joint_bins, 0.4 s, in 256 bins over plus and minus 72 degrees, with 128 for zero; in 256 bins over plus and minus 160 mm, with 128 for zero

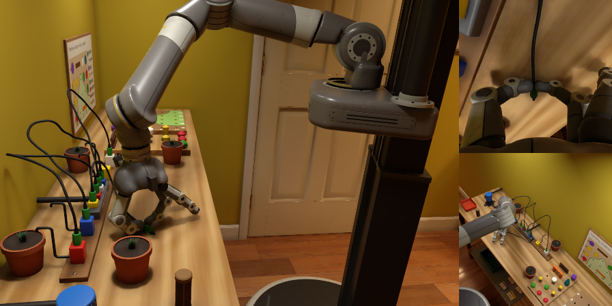R joints -3 75 53 90 131 -70 47, 504 357 6, -6 -7 -100, -60 -79 9, 2, tips 0 -17 157, 30 119 161, 0 9 159, -30 120 161. Torso joints 831. Camera 190 1060 481, 17 -92 -35, -98 -20 6

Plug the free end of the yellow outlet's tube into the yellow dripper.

128 128 128 128 128 128 128 0 128 129 128 128 119 134 128 127 128 128 119 134 128
